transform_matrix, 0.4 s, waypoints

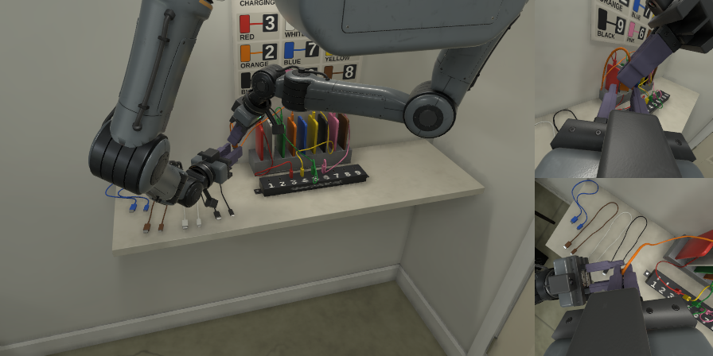R 403 153 991, 36 35 -86, 70 -71 0, 7. L 396 162 958, 70 -71 1, -71 -70 1, 27. Base. Camera -553 337 1514, 80 -23 -56, -27 -96 1
right matrix: 0.614 0.703 0.360 0.403 0.609 -0.712 0.351 0.153 0.502 0.004 -0.865 0.991; gripper: 0.007
left matrix: -0.001 -0.710 0.705 0.396 0.016 -0.704 -0.710 0.162 1.000 0.011 0.012 0.958; gripper: 0.027
base: 0.000 0.000 0.000

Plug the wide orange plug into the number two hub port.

right matrix: 0.615 0.702 0.359 0.403 0.608 -0.712 0.352 0.153 0.503 0.002 -0.864 0.991; gripper: 0.000
left matrix: -0.001 -0.710 0.704 0.395 0.015 -0.704 -0.710 0.164 1.000 0.010 0.011 0.958; gripper: 0.026
